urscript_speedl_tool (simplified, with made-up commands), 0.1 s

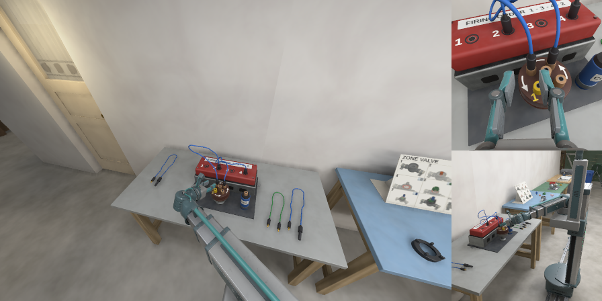R -91 695 554, 45 46 77, 86 0 -50, 35. Base. Camera 901, 0 62 78, 100 0 0

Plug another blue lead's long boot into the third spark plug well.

speedl(in_tool([0.018, 0.043, -0.005, 0.02, -0.85, -0.05]), a=5)
rq_move(180)
set_base([0.000, 0.000, 0.00])
